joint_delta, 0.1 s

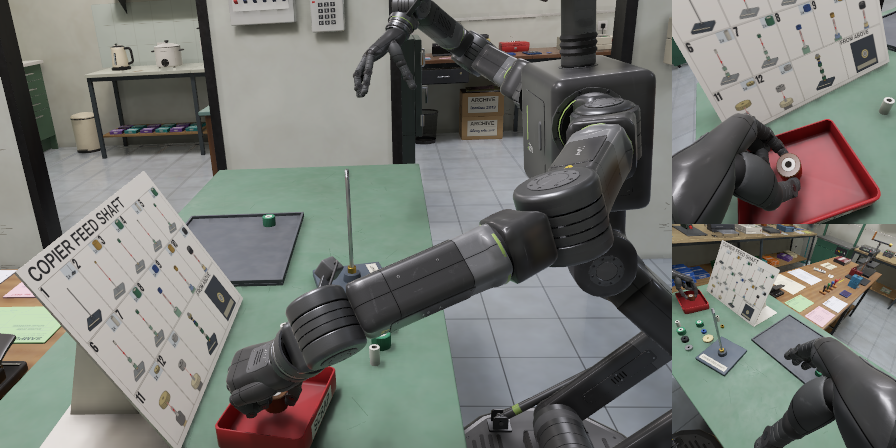R joints 121 71 -80 118 115 -72 39, 375 -192 338, -16 39 -91, 92 39 0, 96, tips 15 -12 123, 21 106 124, 4 106 125, -13 107 122, -28 104 102. L joints 86 68 -99 48 143 -57 -38, 531 532 42, -5 -42 -91, -99 13 0, 15, tips 15 -26 124, 16 -67 125, 6 -45 63, -10 -43 56, -22 -42 51. Torso joints 252. Base. Camera 364 1199 540, 10 -93 -35, -99 -8 -6

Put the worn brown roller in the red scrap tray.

L470492511487516510478485t501490498i501510498m500501500r500500500l501501501 B500500500
